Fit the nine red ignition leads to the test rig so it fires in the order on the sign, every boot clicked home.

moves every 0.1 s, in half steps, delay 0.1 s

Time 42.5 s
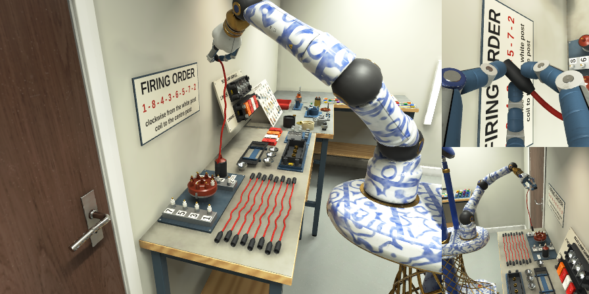C522 R497517499467553578521585451018t500480646i514508647m486508647e569526403

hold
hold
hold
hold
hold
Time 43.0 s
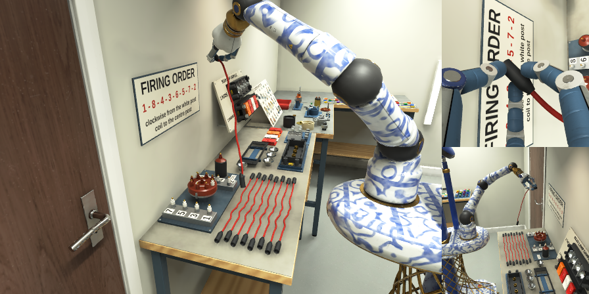C522 R497517499467553578521585451018t500480646i514508647m486508647e569526403

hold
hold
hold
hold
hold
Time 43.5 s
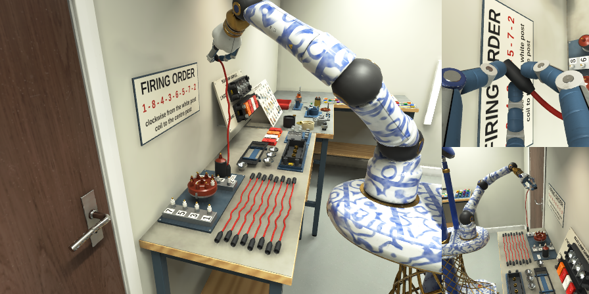C522 R497517499467553578521585451018t500480646i514508647m486508647e569526403

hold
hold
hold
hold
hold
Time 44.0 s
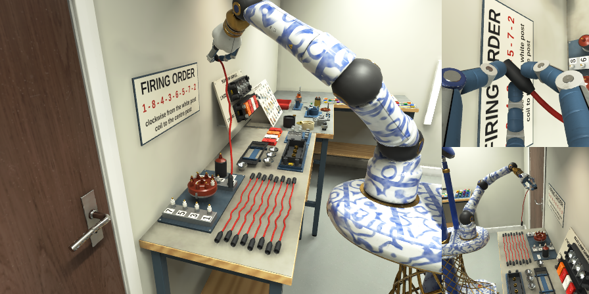C522 R497517499467553578521585451018t500480646i514508647m486508647e569526403

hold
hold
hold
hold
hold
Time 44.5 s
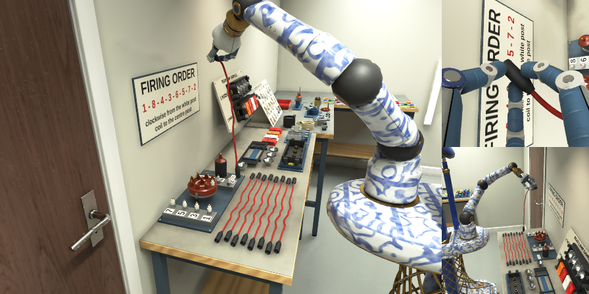C522 R497517499467553578521585451018t500480646i514508647m486508647e569526403

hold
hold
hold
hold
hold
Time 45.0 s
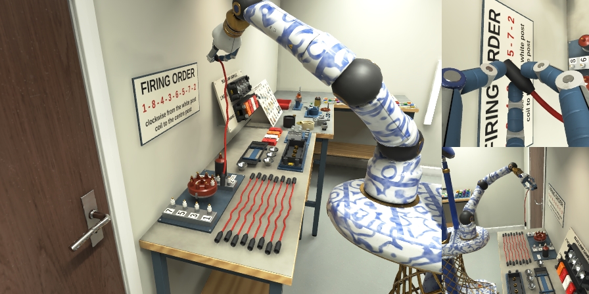C522 R497517499467553578521585451018t500480646i514508647m486508647e569526403

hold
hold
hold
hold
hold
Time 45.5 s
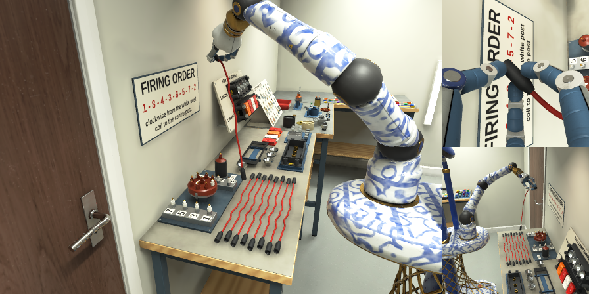C522 R497517499467553578521585451018t500480646i514508647m486508647e569526403

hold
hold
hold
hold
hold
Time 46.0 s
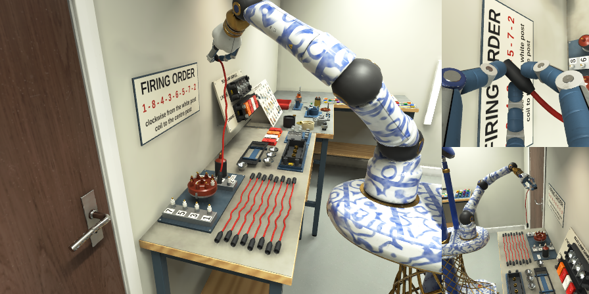C522 R497517499467553578521585451018t500480646i514508647m486508647e569526403

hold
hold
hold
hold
R507502496
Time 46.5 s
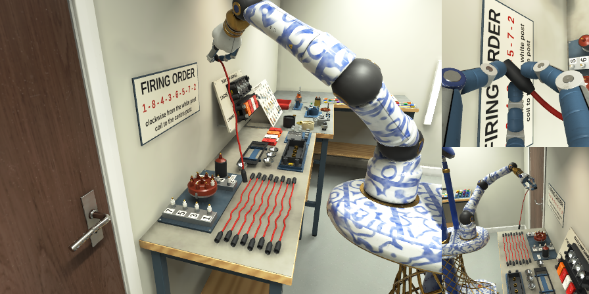C522 R497517499467553578521585451018t500480646i514508647m486508647e569526403

R516506488
R529512479
R540516470
R548520464
R551522460498502499500
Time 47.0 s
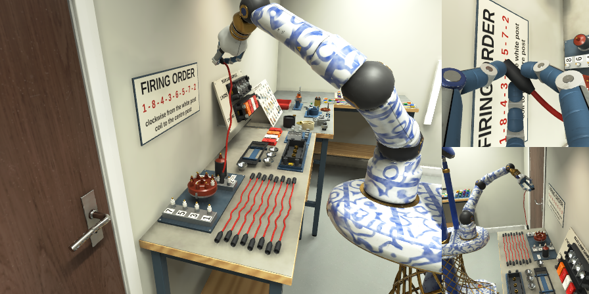C522 R502520495467553578521585451018t500480646i514508647m486508647e574527396

R553524461
R553524459498502499500
R553524459
R551526460498500499500
R547532466496500499500
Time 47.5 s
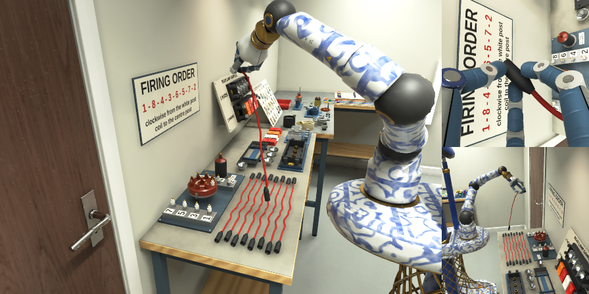C522 R516526485467554578521584451018t500480646i514508647m486508647e585532383

R542538468
R535548472
R528552475498502499500e532530469
R523554477e530526473
R521554483
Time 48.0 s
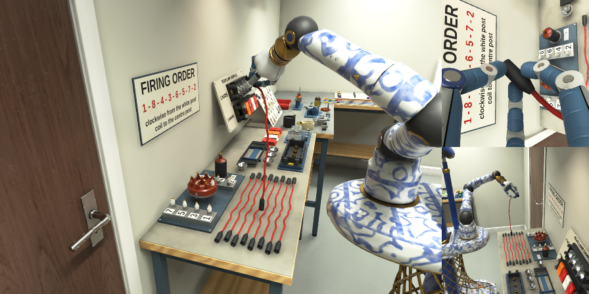C522 R526538476467555577521584449018t500480646i514508647m486508647e595539373

R515552490497502497500
R508548494
R502546501496500499500
R499544504
R497546510496500499500
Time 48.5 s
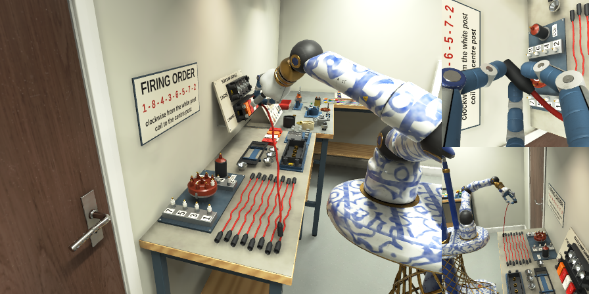C522 R529551474468557576521582448018t500480646i514508647m486508647e599545369

R494548515497500497500
R491556524495500496500
R489562532492500498500
R487566540490500497500
R485570544491500495500
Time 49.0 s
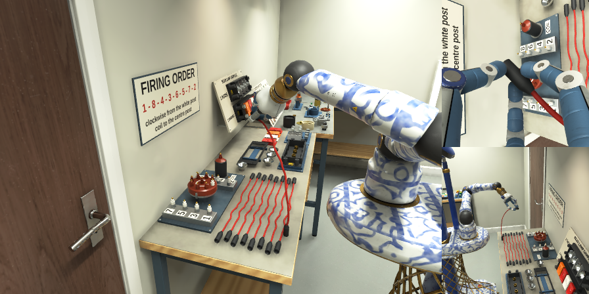C522 R527565478469560574523580444018t500480646i514508647m486508647e596546370

R484574543491500495500
R482576543490500497500e461470535
R482578541492500498500
R482582541494498498500
R480584540494498498500
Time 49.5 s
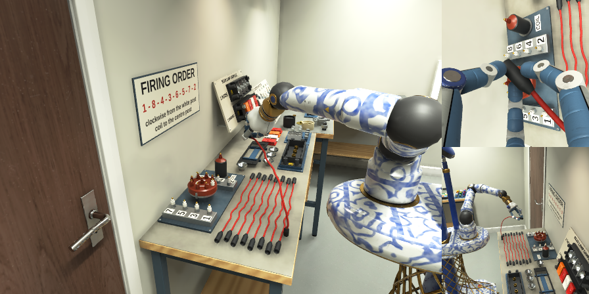C522 R522584489472566569525575438018t500480646i514507647m486508647e585540377

R481584538494500498500
R481578536494500498500
R485570531494500498500
R489552524
R492534514496498499500
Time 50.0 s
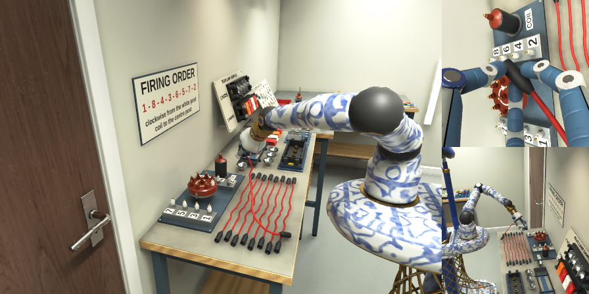C522 R518605498473570566526571435018t500480646i514507647m486508647e572538389

R496516507
hold
R500498500500500500500
hold
Rt500502502i497499500m503498499
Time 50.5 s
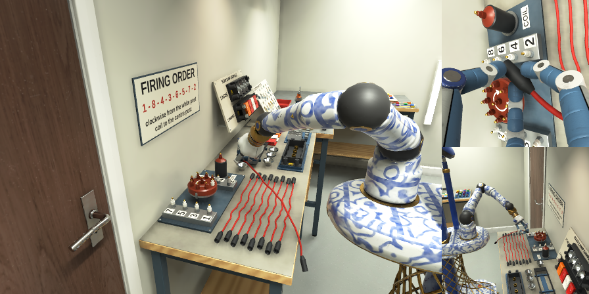C522 R517610500473571565527570434018t500480646i514507647m486508647e570537392

R500500500t500503502i495498499m505496498
Ri493498498m507495497
Rt500503501i490497496m509495496
Rt500502499i487496494m511495494
Rt500501498i486496493m513495494
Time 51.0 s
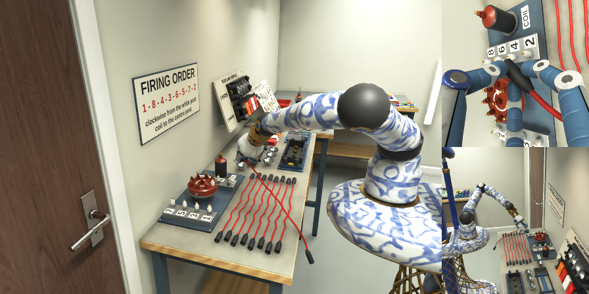C522 R516610500473571565527570434017t500481648i514507648m486507647e570537392

hold
hold
Rt500500498i497500498m504502499
Ri496500497m506503498
Rt500501498i494500497m508504498
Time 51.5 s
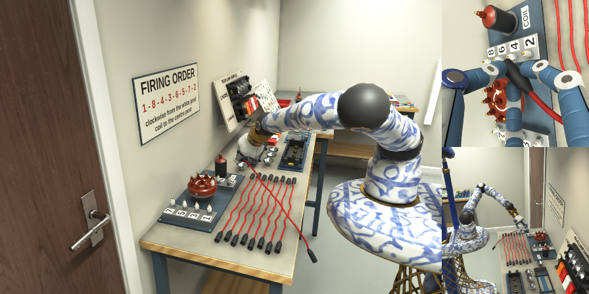C522 R516610500473571565527570434017t500480647i514507647m486506647e570537392

Ri491499496m510502497
Rt500502501i488498496m511500496
Rt500500502i485497495m511496495
R499504502
R497510503
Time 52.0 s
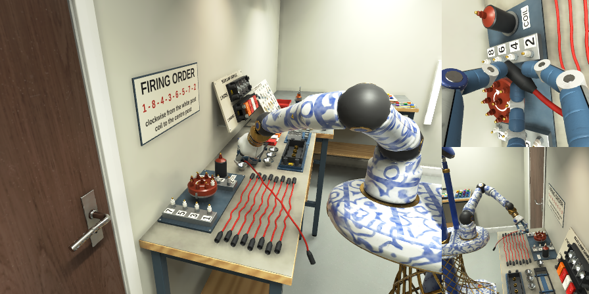C522 R516610500473571565527570434018t500482646i515508647m487510648e570537392

R490524506
R483542510
R477560514t500500499i497500498m504497498
R475570522i496500497m506495497
R476564524i494499496m508494496
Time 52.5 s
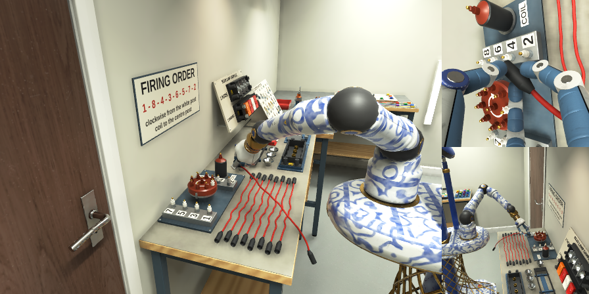C522 R513618502473571565527570434018t500481647i514507648m486508648e565540396

R483546522t500501499i491499496m510494495
R491526516i489499496m512495494
Ri487499496m514495493
hold
R500498500
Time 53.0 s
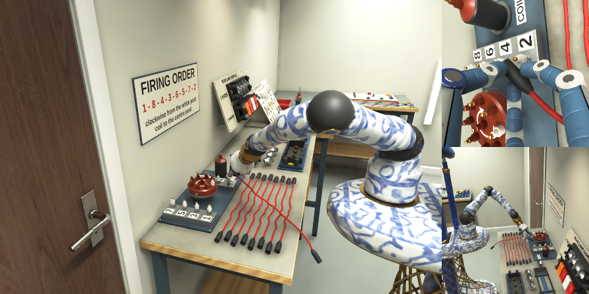C522 R509628507473571565527571435017t500480646i514507647m486506647e558542404

Rt500501501i497500499m503501500
Ri496499498m504503499
Rt500501502i494499497m506504499
Rt500501501i491498496m508503498
R499500502i488497495m510500497
